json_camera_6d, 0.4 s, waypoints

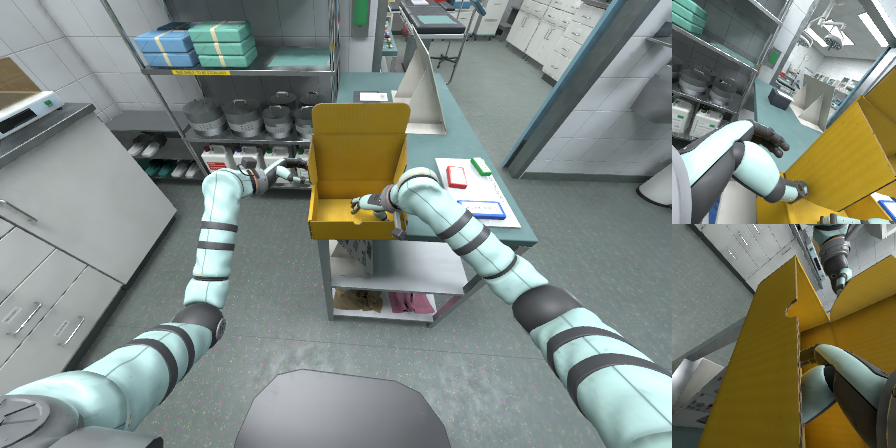R 94 -18 617, 14 42 90, -86 -40 32, 81, tips 12 -12 103, 18 90 104, 4 90 105. L -72 -132 584, 97 16 18, 1 73 -69, 45, tips 13 -12 104, 18 -69 105, 3 -69 105. Base. Camera 1344, -2 -62 -78
{"right": {"position": [0.094, -0.018, 0.617], "rotation": [-0.495, 0.815, -0.302, -0.858, -0.404, 0.316], "gripper": 0.081, "thumb": [0.012, -0.012, 0.103], "index": [0.018, 0.090, 0.104], "middle": [0.004, 0.090, 0.105]}, "left": {"position": [-0.072, -0.132, 0.584], "rotation": [0.242, -0.669, -0.703, 0.013, 0.727, -0.687], "gripper": 0.045, "thumb": [0.013, -0.012, 0.104], "index": [0.018, -0.069, 0.105], "middle": [0.003, -0.069, 0.105]}, "base": [0.000, 0.000, 0.000]}

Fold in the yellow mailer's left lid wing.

{"right": {"position": [0.095, -0.011, 0.624], "rotation": [-0.501, 0.809, -0.308, -0.856, -0.410, 0.315], "gripper": 0.074, "thumb": [0.019, -0.006, 0.104], "index": [0.019, 0.089, 0.104], "middle": [0.006, 0.090, 0.106]}, "left": {"position": [-0.035, -0.145, 0.573], "rotation": [0.243, -0.668, -0.703, 0.011, 0.727, -0.687], "gripper": 0.052, "thumb": [0.011, -0.005, 0.104], "index": [0.018, -0.070, 0.105], "middle": [0.003, -0.069, 0.105]}, "base": [0.000, -0.001, 0.001]}
